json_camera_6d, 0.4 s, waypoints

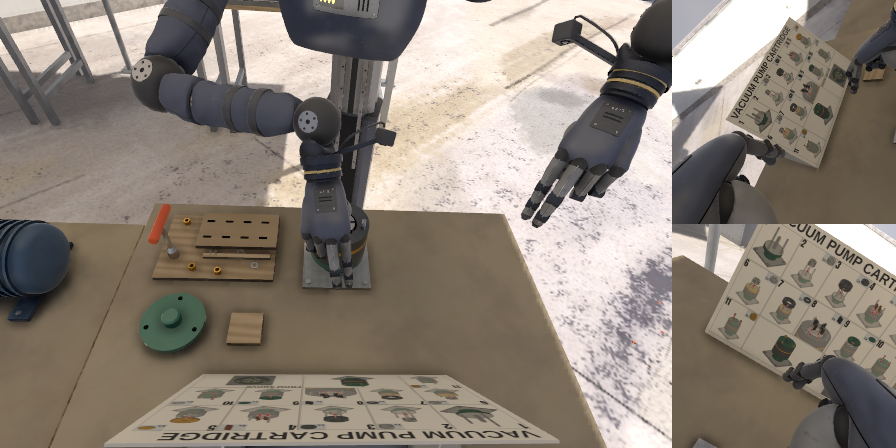R 10 50 632, 11 65 75, 2 75 -66, 96, tips 15 -13 123, 24 106 124, 6 106 126, -10 40 66, -21 39 59. L 300 -45 520, -6 66 75, 62 -56 55, 96, tips 15 12 123, 23 -105 125, 7 -106 126, -10 -40 66, -21 -39 60. Base. Camera 1490, 6 -66 -75
{"right": {"position": [0.010, 0.050, 0.632], "rotation": [0.994, -0.091, -0.067, 0.024, 0.753, -0.658], "gripper": 0.096, "thumb": [0.015, -0.013, 0.123], "index": [0.024, 0.106, 0.124], "middle": [0.006, 0.106, 0.126], "ring": [-0.010, 0.040, 0.066], "little": [-0.021, 0.039, 0.059]}, "left": {"position": [0.300, -0.045, 0.520], "rotation": [-0.781, -0.498, 0.378, 0.622, -0.562, 0.545], "gripper": 0.096, "thumb": [0.015, 0.012, 0.123], "index": [0.023, -0.105, 0.125], "middle": [0.007, -0.106, 0.126], "ring": [-0.010, -0.040, 0.066], "little": [-0.021, -0.039, 0.060]}, "base": [0.000, 0.000, 0.000]}

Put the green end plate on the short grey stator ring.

{"right": {"position": [0.008, 0.032, 0.615], "rotation": [0.993, -0.096, -0.071, 0.025, 0.749, -0.662], "gripper": 0.096, "thumb": [0.015, -0.013, 0.122], "index": [0.023, 0.107, 0.124], "middle": [0.006, 0.106, 0.126], "ring": [-0.010, 0.040, 0.065], "little": [-0.021, 0.039, 0.059]}, "left": {"position": [0.300, -0.045, 0.520], "rotation": [-0.780, -0.498, 0.378, 0.622, -0.562, 0.545], "gripper": 0.096, "thumb": [0.015, 0.012, 0.123], "index": [0.023, -0.106, 0.124], "middle": [0.007, -0.106, 0.126], "ring": [-0.010, -0.040, 0.066], "little": [-0.021, -0.039, 0.059]}, "base": [0.000, 0.000, 0.000]}
